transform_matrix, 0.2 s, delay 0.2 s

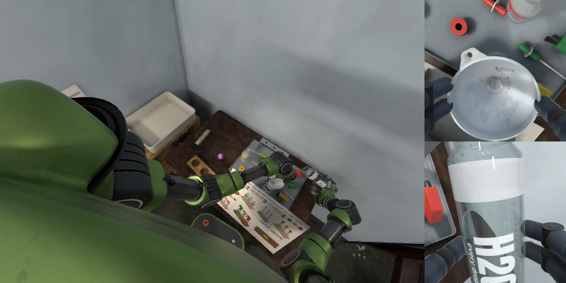R 616 -350 190, 90 14 -40, 43 -33 84, 49, tips 0 -33 145, 12 32 146, -12 32 146. L 500 -144 191, 2 4 -100, 26 -96 -3, 78, tips 0 47 145, 12 -48 147, -12 -49 147. Base. Camera 93 32 1043, 45 26 -86, 50 -87 0
right matrix: 0.018 0.426 0.905 0.616 0.933 -0.332 0.138 -0.350 0.359 0.842 -0.403 0.190; gripper: 0.049; thumb: 0.000 -0.033 0.145; index: 0.012 0.032 0.146; middle: -0.012 0.032 0.146
left matrix: 0.965 0.263 0.023 0.500 0.262 -0.964 0.036 -0.144 0.032 -0.029 -0.999 0.191; gripper: 0.078; thumb: 0.000 0.047 0.145; index: 0.012 -0.048 0.147; middle: -0.012 -0.049 0.147
base: 0.000 0.000 0.000

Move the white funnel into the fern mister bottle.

right matrix: 0.018 0.425 0.905 0.616 0.934 -0.329 0.137 -0.350 0.356 0.843 -0.403 0.190; gripper: 0.034; thumb: 0.000 -0.004 0.135; index: 0.012 0.011 0.140; middle: -0.012 0.009 0.140
left matrix: 0.965 0.262 0.025 0.500 0.261 -0.965 0.035 -0.143 0.034 -0.027 -0.999 0.188; gripper: 0.063; thumb: 0.000 0.035 0.144; index: 0.012 -0.038 0.147; middle: -0.012 -0.039 0.147
